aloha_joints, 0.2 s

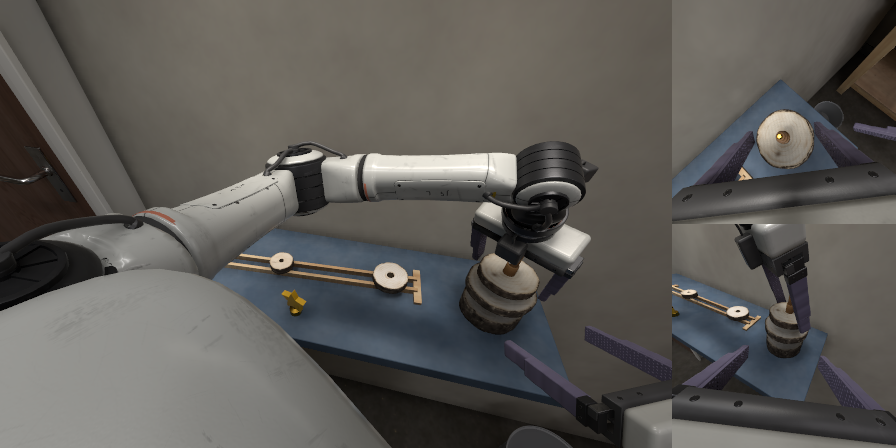R joints 27 23 -33 110 -127 62 -16, 516 10 98, 44 73 -53, 86 -52 0, 128. L joints 75 28 -71 94 -125 89 59, 587 116 117, 42 -1 -91, -3 -100 0, 110. Torso joints 387. Base. Head 49 40. Camera 126 64 515, 51 58 -64, 75 -66 0
[1.304, 0.490, -1.241, 1.641, -2.174, 1.562, 1.021, 0.86, 0.465, 0.406, -0.568, 1.928, -2.216, 1.076, -0.280, 1.00, 0.387, 0.000, 0.000, 0.000, 0.851, 0.698]

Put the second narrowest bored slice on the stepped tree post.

[1.317, 0.496, -1.231, 1.665, -2.160, 1.586, 1.031, 0.86, 0.465, 0.406, -0.568, 1.929, -2.216, 1.076, -0.280, 1.00, 0.387, 0.000, 0.000, 0.000, 0.851, 0.698]
